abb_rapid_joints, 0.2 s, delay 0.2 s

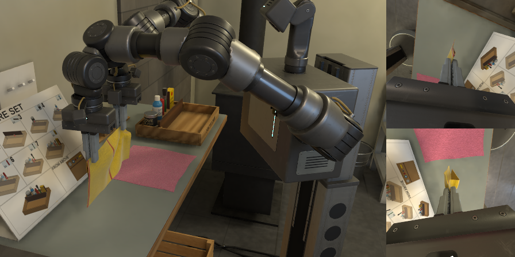R joints 131 -6 -122 72 -69 49 100, 554 -19 217, 0 0 -100, -91 41 0, 3. L joints 127 0 -135 58 -74 53 26, 633 155 216, 1 1 -100, 91 -41 0, 2. Torso joints 670. Base. Camera 601 968 638, -23 -89 -40, -97 24 3
T_ROB_R: MoveAbsJ [130.6,-6.0,-121.5,71.9,-69.4,49.3,99.8], vmax, fine, tool0;
T_ROB_R: g_MoveTo 2.7;
T_ROB_L: MoveAbsJ [126.6,0.0,-135.3,58.0,-73.8,53.1,26.4], vmax, fine, tool0;
T_ROB_L: g_MoveTo 2.5;
Set_torso [670.4];
Set_base [0.0,0.0,0.0];

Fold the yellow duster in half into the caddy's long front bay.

T_ROB_R: MoveAbsJ [135.1,5.4,-124.4,84.1,-67.3,47.6,86.3], vmax, fine, tool0;
T_ROB_R: g_MoveTo 5.0;
T_ROB_L: MoveAbsJ [130.9,-2.6,-127.3,67.8,-72.3,51.4,52.5], vmax, fine, tool0;
T_ROB_L: g_MoveTo 0.0;
Set_torso [671.3];
